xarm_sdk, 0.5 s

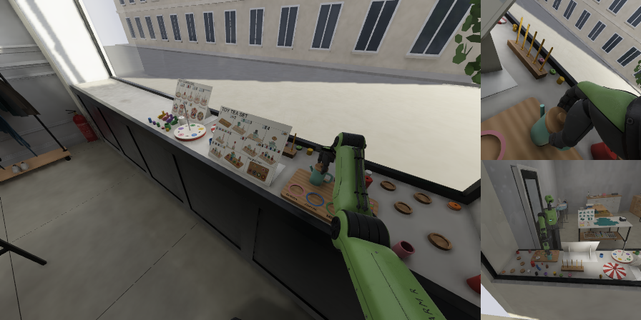R 764 -135 116, 1 0 -100, 100 4 1, 51, tips 15 13 124, 23 79 125, 6 79 125, -10 42 56. Base. Camera 131 29 599, 73 26 -63, 34 -94 0
arm.set_servo_cartesian([763.8, -135.4, 116.2, 179.6, 0.1, 92.5])
arm.set_gripper_position(454)
arm.move_thumb(15.0, 12.8, 124.3)
arm.move_index(23.4, 79.2, 125.2)
arm.move_middle(6.0, 78.8, 124.9)
arm.move_ring(-10.1, 42.4, 56.3)
base.move(0.0, 0.0, 0.0)

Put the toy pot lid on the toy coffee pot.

arm.set_servo_cartesian([763.7, -135.5, 116.1, 179.7, 0.1, 92.5])
arm.set_gripper_position(496)
arm.move_thumb(14.9, 9.7, 124.5)
arm.move_index(23.7, 82.5, 125.4)
arm.move_middle(6.0, 82.2, 125.2)
arm.move_ring(-10.1, 42.4, 56.2)
